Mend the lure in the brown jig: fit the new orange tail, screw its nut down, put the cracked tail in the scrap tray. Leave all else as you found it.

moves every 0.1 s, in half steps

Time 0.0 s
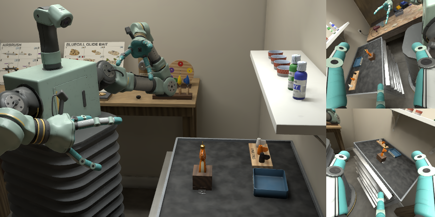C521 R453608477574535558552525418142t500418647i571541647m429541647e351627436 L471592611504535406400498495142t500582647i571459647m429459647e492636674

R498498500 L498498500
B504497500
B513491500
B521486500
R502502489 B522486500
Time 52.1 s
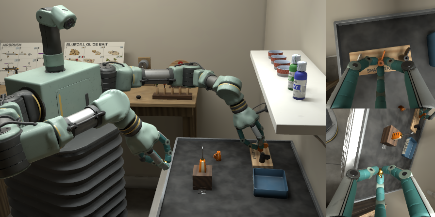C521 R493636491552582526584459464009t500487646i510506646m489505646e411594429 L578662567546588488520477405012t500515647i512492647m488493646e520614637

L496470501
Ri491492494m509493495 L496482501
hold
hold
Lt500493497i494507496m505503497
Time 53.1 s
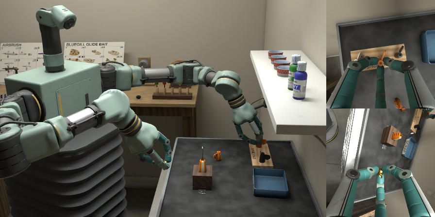C521 R493636491552582526584459464008t500487646i510506646m490505646e411594429 L575656565545589488519477404010t500514646i512493646m490494645e520611637

L432442444501506506500
L417432433504508507500i483514488m513508492
L410428426506512511500
L405430423507516513500
L403432424507518515500
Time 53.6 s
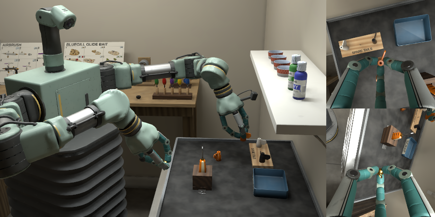C521 R493636491552582526584459464008t500487646i510506646m490505646e411594429 L557642550538592487512482402010t500514646i512493646m490494645e523602627

L403434424507518517500
L403434424508520519500e508456411
L403436424508520519500
L405440423507520517500
L412456430507518515500
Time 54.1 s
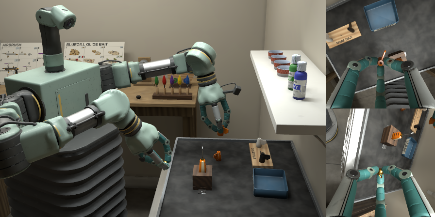C521 R493636491552582526583459464008t500487646i510506646m490505646e411594429 L538630535525596488501488401010t500514646i512493646m490494645e525591610

L419474435507514513500t501484492i483515488m512508493
L430494447504512511500
L442506457502508508500
L462512471501506506500
L476514484
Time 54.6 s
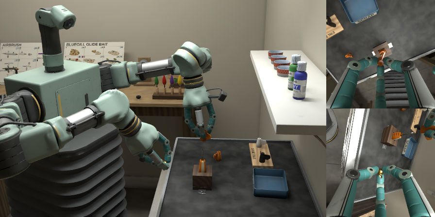C521 R493636491552582526583459464008t500487646i510506646m490505646e411594429 L523629522516598490493491401010t500514646i512493646m490494645e524588596

L489510494
Lt501484491i483515487m511507493
hold
hold
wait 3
L499498504t501483491i483516487m510507494
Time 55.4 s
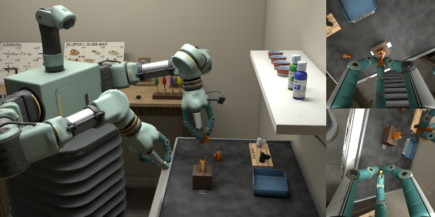C521 R493636491552582526583459464008t500487646i510506646m490505646e411594429 L522630522516598490492491401010t500514646i512493646m490494645e524589595

hold
hold
hold
L498498502500500498500
L498502500494500493500
L498508500489500488500t501483490m509507494
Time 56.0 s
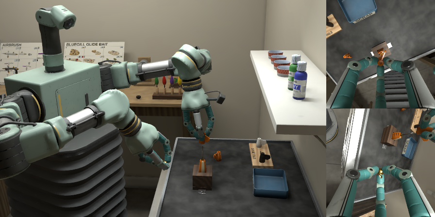C521 R493636491552582526583459464008t500487646i510506646m490505646e411594429 L522630522518598489492490401010t500514646i512493646m490494645e524590595

L498512500486500482500
L498512502489500484500
L498510502
L498510500
L498512500t501483490i483517486m508506495
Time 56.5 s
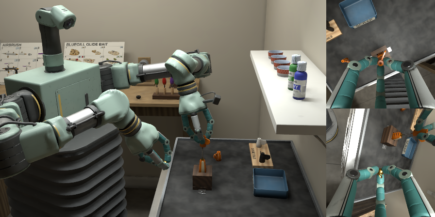C521 R493636491552582526583459464008t500487646i510506646m490505646e411594429 L522633522526595483491485402010t500514646i512493646m490494645e525593598

L498512500t501483490
L498512502t501483490
L498512502498500498500t501483490
Rt501509496m508492494 L497512505494500493500t501483490i482517486
L495512505492500489500t501483491
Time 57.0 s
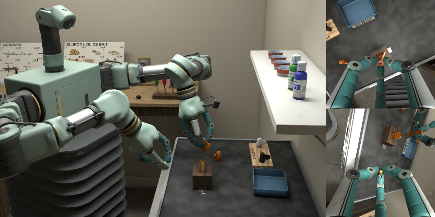C521 R493636491552582526583459464008t500487646i510505646m490505646e411594429 L523636521527595482491484402010t500514646i512493646m490494645e525595598

L493512506489500488500t501483491
L493512506489500488500t501482491m508506496
L495510503t501482491
L496510503t501482490
L498512502t501482490
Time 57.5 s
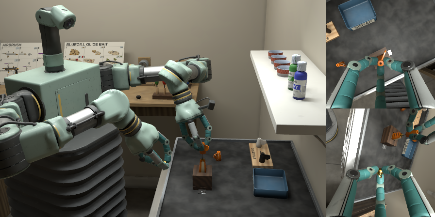C521 R493636491552582526583459464008t500486646i510505646m490504646e411594429 L522639522533591476490479403010t500514646i512493646m490494646e525598601

L496512503t502482489
L496512503t502482489i482518485m507506495e502522500
L498510500t502482489
L498512500t502482490
L498512500t502482490
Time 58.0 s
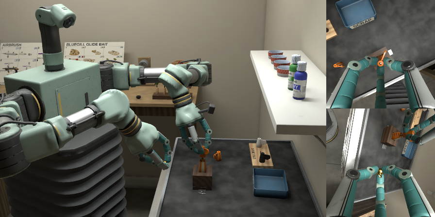C521 R493636491552582526584459464008t500486646i510505646m490504646e411593429 L522643522533591477490479403010t500513646i512493646m490494646e526602600

L498512502500500498500t502482490
Rt501511495i491493494m507493496 L498506502t502482490
Lt502482490m507505496
Lt502483490
Lt502482490
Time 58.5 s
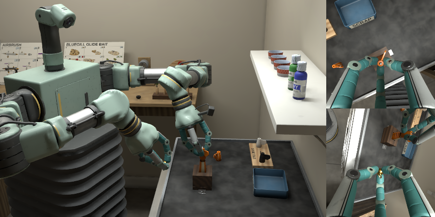C521 R493636491552582526583459464009t500486646i510505646m489504646e411593429 L522644522534591476490479403010t500514646i512493646m490494646e526603601

Lt502482490
Lt501486492i484513489m505504497
Lt500494497i494506496m502502499
Lt500501500i501500500m499500500
Lt500502500i502499500m498499500
Lt500503500i503499500m497498500
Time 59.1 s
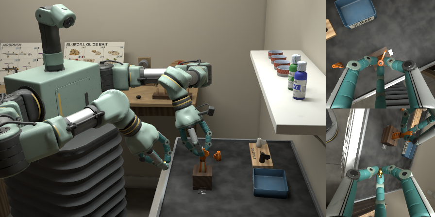C521 R493636491552582526583459464009t500486646i510505646m489504646e411593429 L522644522534591476490479403013t500515646i514492647m489493646e526603601

Lt500503500i503498500m496498500
Lt500506500i505497500m494497501
hold
Lt500503500m496498501
Li501499500
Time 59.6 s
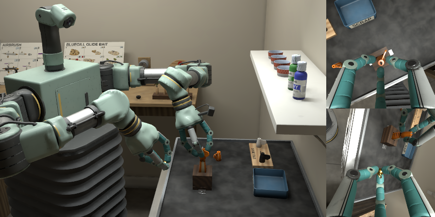C521 R493636491552582526583459464009t500486646i510505646m489504646e411593429 L522644522534591476490479403027t500522646i519489646m483490647e526603601

Lm498499500
L498482502
R499496504 L498464502
R509494514495500507500 L503444514
R524490526493498514500 L510436529497500496500
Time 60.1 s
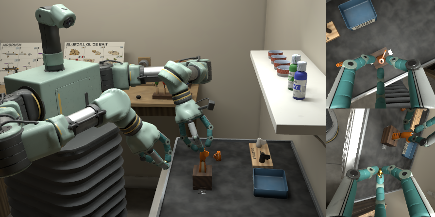C521 R493636491551582525584459464009t500486646i510505646m489504646e412593429 L522640522534591476490479403028t500522646i519489646m481489646e526599601

R544488544486496523500 L525452562496498493500
R557486560482494530500i492493495m509493494 L539480594494496489500
R567482570478492535500 L548512615494496489500
R570480574479492537500 L548534619491496487500
R570480574479494537500 L544554607493496487500
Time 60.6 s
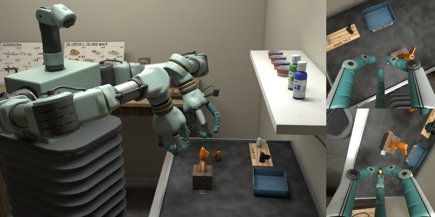C521 R505634503530594516593475472008t500486646i510505646m490505646e435580446 L530636541541587473490475404028t500522646i519489646m481489646e524599623

R567482570479494537500 L537566592493494487500
R562486565480494533500 L530570576496496489500
R559492560484494530500 L523564563496496491500
R549496551486496521500 L518554549496496493500
R539500543491498514500 L514542540496498493500
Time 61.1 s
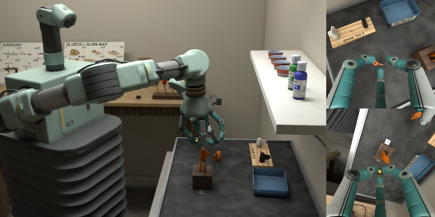C521 R519632517504600503598496479008t500486646i510505646m490505646e456572477 L538651558549583471491472404028t500522646i519489646m481489646e518610644

R526500527493498507500t501511494m507493495 L510530529
R516502517497500505500 L504518520499500496500
R507500507 L500508508
R500500502500500500500 L498502502
hold
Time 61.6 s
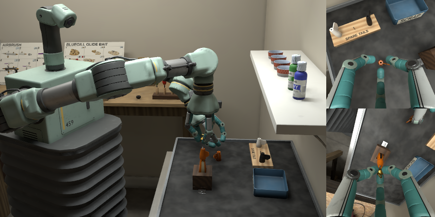C521 R523633521500600500598500479008t500487646i510505646m490505646e461573488 L540656562551581471491471405028t500522646i519489646m481489646e515613649

hold
hold
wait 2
L495496497
R495496495
hold
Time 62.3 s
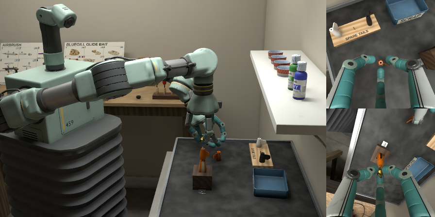C521 R523633521500600500598500480008t500487646i510505646m490505646e460573487 L540656562551581471491471405028t500522646i519489646m481489646e515613649

hold
R494498499
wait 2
R496500501
R496504501
R496508501
